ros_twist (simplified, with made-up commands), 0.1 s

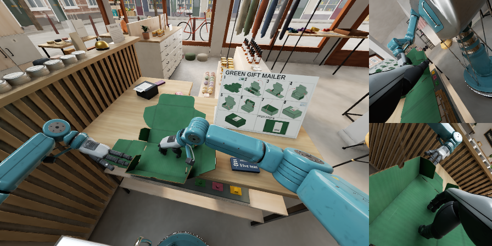R 445 111 838, 8 -1 -100, 17 98 1, 46, tips 15 18 124, 21 77 125, 4 80 125. L 368 350 833, 0 -21 -98, 1 98 -21, 28, tips 55 -104 75, 26 -141 100, 4 -153 102. Base. Head 8 45. Camera 162 12 1327, 70 10 -71, 14 -99 0

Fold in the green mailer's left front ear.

right_twist: {linear: {x: 0.000, y: 0.000, z: 0.000}, angular: {x: 0.00, y: 0.00, z: 0.00}}
right_gripper: {position: 0.069}
right_thumb: {thumb_x: 0.000, thumb_y: -0.011, thumb_z: -0.002}
right_index: {index_x: -0.003, index_y: 0.011, index_z: 0.002}
right_middle: {middle_x: 0.000, middle_y: 0.000, middle_z: 0.000}
left_twist: {linear: {x: 0.035, y: -0.111, z: -0.021}, angular: {x: -0.01, y: 0.00, z: -0.63}}
left_gripper: {position: 0.029}
left_thumb: {thumb_x: 0.000, thumb_y: 0.000, thumb_z: 0.000}
left_index: {index_x: 0.000, index_y: 0.000, index_z: 0.000}
left_middle: {middle_x: 0.000, middle_y: 0.000, middle_z: 0.000}
cmd_vel: {linear: {x: 0.000, y: 0.000}, angular: {z: 0.00}}
head: {pan: 0.00, tilt: 0.00}
